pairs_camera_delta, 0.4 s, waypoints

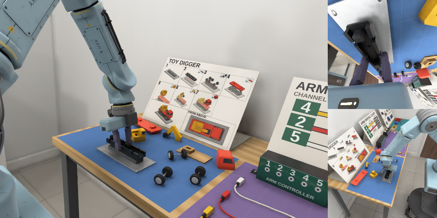R -112 103 751, 10 98 16, 66 -18 73, 31. Camera 372, 7 -95 -30

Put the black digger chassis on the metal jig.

position x=-1 y=+9 z=+3 rotation rx=+0.0 ry=+0.0 rz=+0.0 grip=+14
